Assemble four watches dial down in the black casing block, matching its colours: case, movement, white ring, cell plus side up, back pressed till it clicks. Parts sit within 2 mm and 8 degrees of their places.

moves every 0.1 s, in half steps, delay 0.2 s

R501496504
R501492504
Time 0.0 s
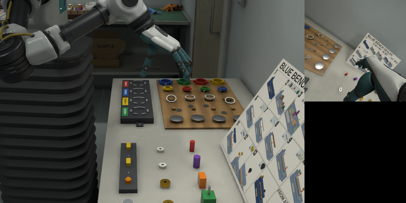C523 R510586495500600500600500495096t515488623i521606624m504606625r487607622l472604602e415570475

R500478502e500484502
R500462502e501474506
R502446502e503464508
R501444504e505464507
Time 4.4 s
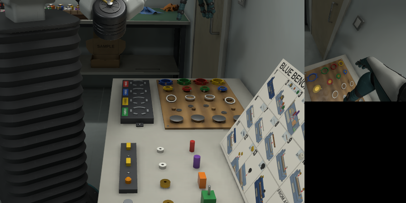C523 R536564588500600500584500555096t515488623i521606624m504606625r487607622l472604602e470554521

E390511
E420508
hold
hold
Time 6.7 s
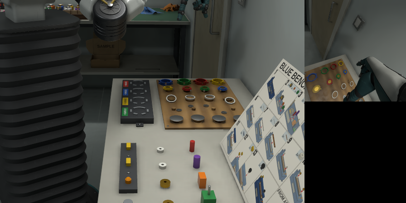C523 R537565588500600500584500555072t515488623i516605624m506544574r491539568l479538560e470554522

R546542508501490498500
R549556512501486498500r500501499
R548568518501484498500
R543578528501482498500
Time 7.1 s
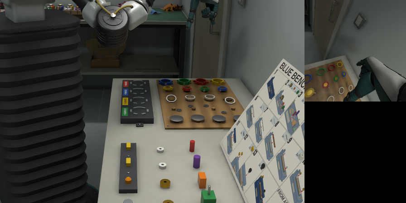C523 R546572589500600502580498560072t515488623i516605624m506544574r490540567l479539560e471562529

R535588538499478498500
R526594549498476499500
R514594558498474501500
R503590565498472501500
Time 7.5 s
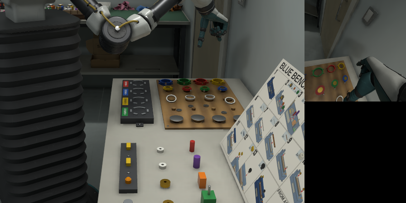C523 R555591596500600503570498572072t515488623i516605624m506544574r490540567l479539560e471572544

R495582568496474499500
R488568565498476499500
R484554556498478499500
R484538541498484499500
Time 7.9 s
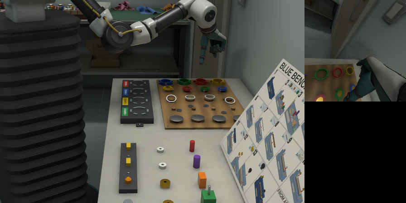C523 R556610609499600500555500584072t515488623i516605624m506544574r490540567l479539560e471578562

R489522528499490498500
R493506514
R497498503
R498496499500500500500
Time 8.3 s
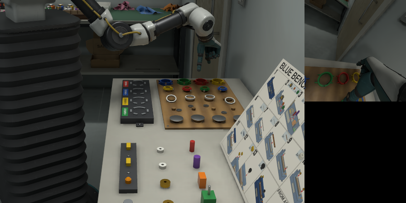C523 R554618617500600500545500589072t515488623i516605624m506544574r490540567l479539560e470579572

hold
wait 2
R496494501
R494492502
hold
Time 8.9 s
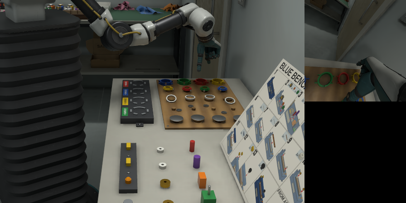C523 R554618617500600500545500589072t515488623i516605624m506544574r490540567l479539560e470579572

hold
hold
R495530505t500510501i500490501
R493564512500498500500t500512501i500489501
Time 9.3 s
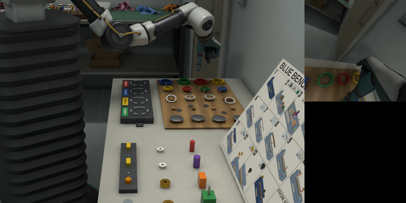C523 R553617617500600500545500589072t515488623i516605624m506544574r490540567l479539560e469579572

R489576513t500513501i500487500
R493562512t500510497i499487490
R493536506t500511491i500486484
Rt501513483i501490484
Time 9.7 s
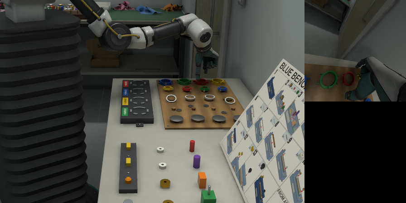C523 R552630619499600500544501590052t515501624i516592625m506544574r490540567l479539560e468581574

R498498501499500498500t501513491i500498502r500500499l500501499
R498496501t501520494i502484496m500500498r500500497l500500498
Rt499501497i500499498m501500500r500500499l500500499
R498504501t500510496i502487491m500500499r500500499l500500499
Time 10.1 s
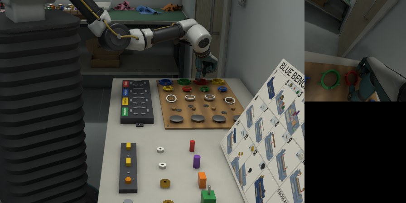C523 R552634620500600500544500590030t516517612i515580614m506544574r490540566l479539560e467581576

R498512501t499491497i499509498m500500501r500500501l500500501
R498514501t500494498
R498514501
R498510501t500496499
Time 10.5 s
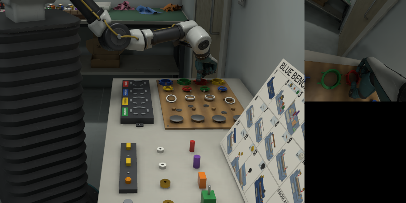C523 R552636620500600499544501590021t516522608i517572607m506544574r490540565l479539559e467581576

R496510499500498500500
Rt500497500
R496510499
Rt500497501
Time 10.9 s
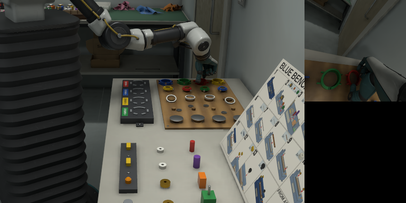C523 R553637620501600500544500590029t516517606i516578608m506544574r490540566l479539560e468580577

hold
hold
hold
hold
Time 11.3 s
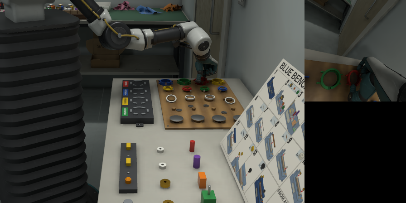C523 R553637620501600499544500590031t515515607i516578608m506544574r490540566l479539560e468580577

hold
R494500502
R494490500
R496480499t501500500
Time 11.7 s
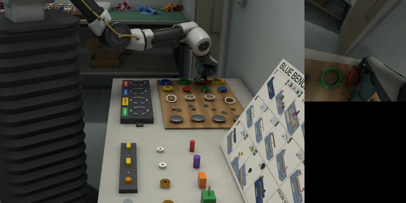C523 R553637620501600499544501590032t515515607i516578608m506544574r490540566l479539560e468580577

R498476499502502499500t500501500
hold
R496492499
hold
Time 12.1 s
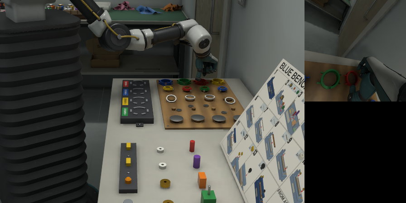C523 R552634620500600500544500590031t516515607i516578608m506544574r490540566l479539560e467581576

hold
R498504501
R498512501
R497516503
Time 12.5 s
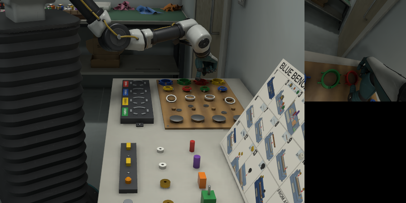C523 R552634619500600500544500590031t515515607i516579608m506544574r490540566l479539560e467581575

R497514503500502500500
R498510501
R498506499
hold
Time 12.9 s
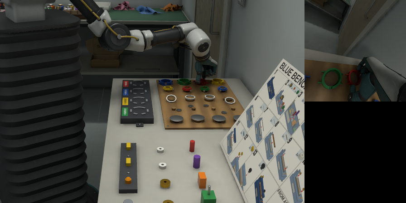C523 R552638620500600500545500589031t515515607i516579608m506544574r490540566l479539560e467581576

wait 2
Rt501505499i501495500
hold
R496496501500502500500i501495500
Rt500501500i500499499
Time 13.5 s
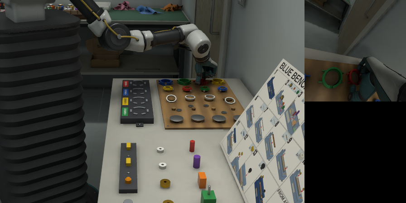C523 R552639619500600500545500589028t516517607i516577608m506544574r490540566l479539560e467581576

R498496501500502500500t500502500i500497498m500500497r500500497l500500498
Rl501500497
R498496501500502500500t500504499i500495499m500500497r500500497
Rm500500497r500500497l501501497
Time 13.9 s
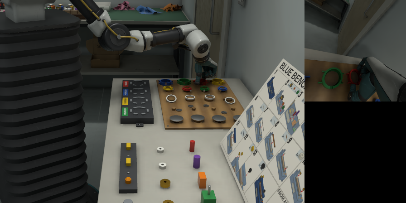C523 R552638619500600500546500589028t516517607i516576607m506544573r490540564l479539559e467581576

R496490501499502498500m500500497r500500497
R494480502t500504499m500500497l500500498
R487468499500502500500m500500497r500501497l500500498
R476458494501502502500
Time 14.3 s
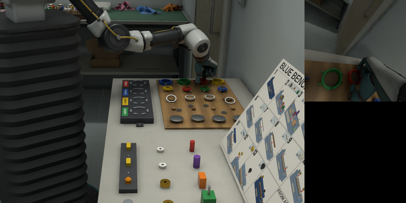C523 R552638620500600500548500588027t516518607i516576607m506544569r490540561l479540555e467581576

R449458489501502504500m500500497l500501498
R423466483502502506500
R404478480503504505500i501495499m500501498r499501499l500501499
R399488477503504505500
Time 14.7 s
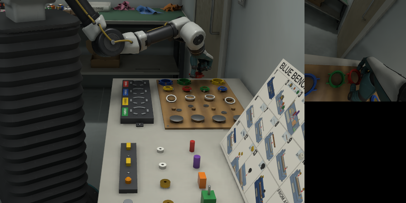C523 R545630618499600501549500587027t516518607i516576607m506544565r490541558l479540553e462585571

R394496476504504507500
R397498478504504507500
R397498480504504507500
R399498479504504507500
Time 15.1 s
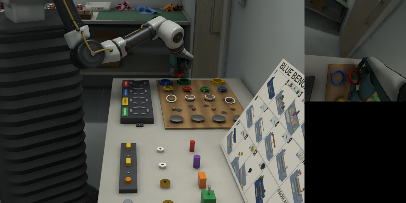C523 R523628613495600503552500586028t516518607i517576607m506545564r490542558l478541552e447592557

R399498479
R401500479502502506500
R412502482504504507500
R428506486504504507500
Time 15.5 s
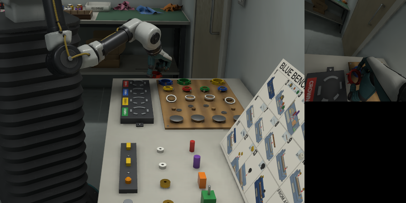C523 R502628608492599506554500584028t516518607i517576607m506545564r490542558l478541552e430593544

R454512492
R476516496501502504500
R490510501
hold
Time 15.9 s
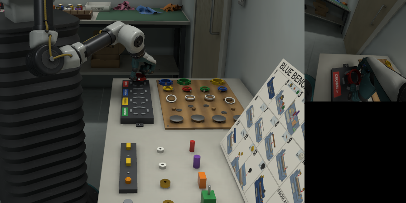C523 R488630605488599508556500583028t516518607i517576607m506545564r490542558l478541552e418591536

hold
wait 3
R503500503
R503500505
hold
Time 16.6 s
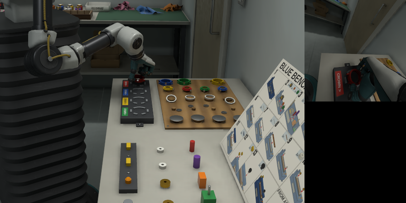C523 R488631605487599509556500583028t516518607i517576607m506545564r490542558l478541552e416591535

hold
hold
R499506502500502500500
R499512502
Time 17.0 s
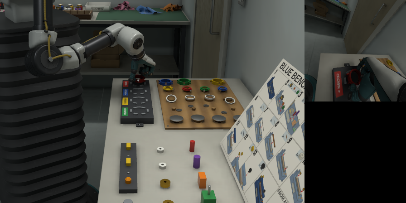C523 R488631605487599509556500583028t516518607i517576607m506545564r490542558l478541552e416591536

R501510502502502499500
R501504502
R502502499
R502500499498500499500
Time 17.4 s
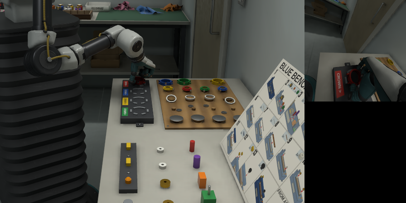C523 R488633605487599510558499582028t516518607i517576607m506545564r490542558l478541552e415591537

R502500501494500493500
R499502504491500488500
R497504505490500484500
R495504505488500485500
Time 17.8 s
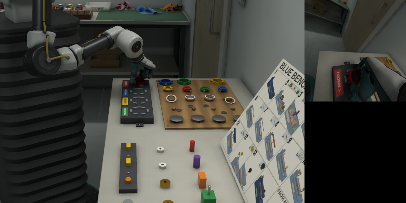C523 R489634605491599507558499582028t516518607i517576607m506545564r490542558l478541552e414592538

R497502505491500490500
hold
hold
hold
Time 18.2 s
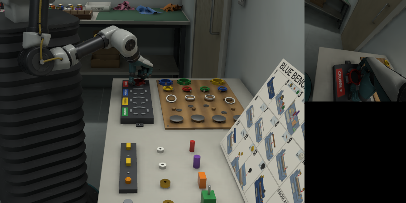C523 R488635605499600501558500582028t516518607i517576607m506545564r490542558l478541552e407594546

hold
Rt500502500i500498500
R501500502500502500500t499500500i500499500
Rt500498500i500502500
R501498502500502500500i500502500
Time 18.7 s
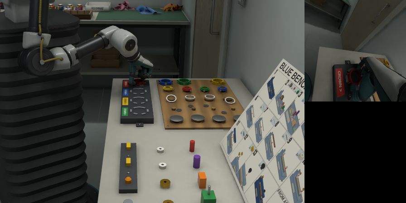C523 R488635605499600501558500582028t516518607i517576607m506545564r490542558l478541552e407595546

R501488502
R501476504
R508470506
R520470511500502500500m500500502r500499502l500500501
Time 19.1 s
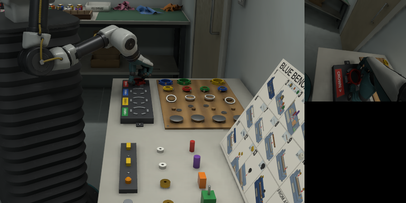C523 R488634605499600501559500581030t516516607i516578607m506545564r490542558l478541552e407594546

R543478520m500499505r500500503l500499504
R565486528500504500500m500499507r500499504l500499503
R582494534m500499507
R586502535499504498500m500500505r500500502l500500502
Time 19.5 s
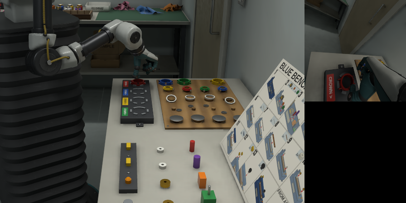C523 R495629608500600501560499580030t516516607i516578607m506544567r490541560l478540555e413595548

R577510531m500500503r500500502
R561514525499504498500i499500500r500500502
R538518519m500500501r500500502l501500502
R520520511r500500502
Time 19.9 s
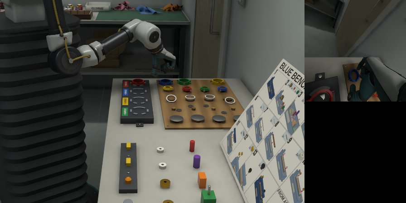C523 R512630614500600501562499579030t516516607i516578607m506543574r490541563l478540557e428597558

R507512504r500500502
Rl500500501
Rl500499501
hold
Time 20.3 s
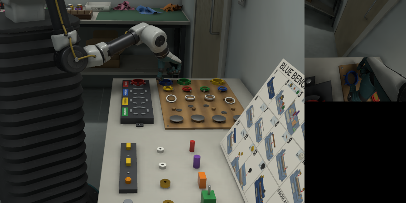C523 R516634616500600501562499578030t516516607i516578607m506543574r490541565l478540559e432597562

hold
hold
hold
R496498501
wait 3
R499504502498500501500
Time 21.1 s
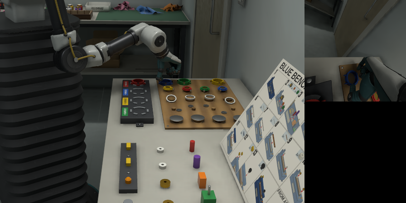C523 R516634616501600501562499578030t516516607i516578607m506543574r490541566l478539560e431597562

R497512503
R497516503498500501500
R496516501
R499512502
R501506502
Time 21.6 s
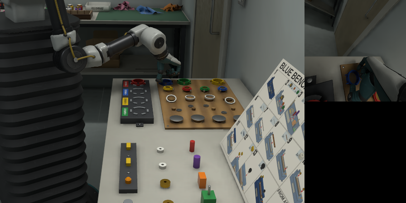C523 R516636616500600500562500578030t516516607i516578607m506543574r490541566l478539560e431597563

hold
R498498501
R498498501
hold
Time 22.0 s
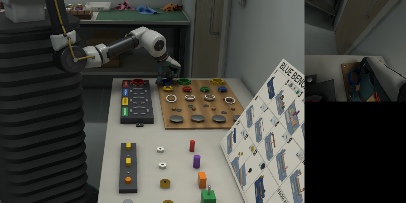C523 R516638616500600500562500578030t516516607i516578607m506543574r490541566l478539560e431597563

Rt500505499i500495500
hold
Rt500504500i500498500
R501498502500498500500t500501500i500498499m500500499
Rt500503500i500496499m500500497r500500497l501500497
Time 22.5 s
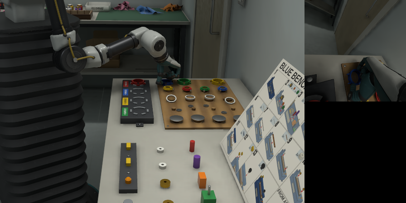C523 R516638616500600500562500578027t516518606i516576608m506543574r490541566l478539560e431597563

R500498500500498500500
R498498501500498500500t501505499i501495499m500500497r500500497
R499498502500498500500m500500497r500500497l501501497
R499496502500498500500
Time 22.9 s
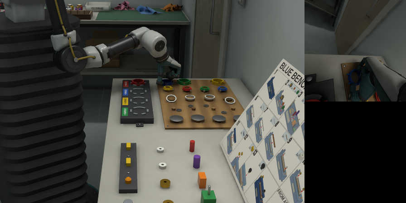C523 R516639616500600500561500579027t516518607i516576608m506544572r490541563l479539557e431597563

R499490502500498500500t500504499m500500497r500500497
R498480501m500500497r500501497l500501498
R492468494
R483460484498498499500m500500497
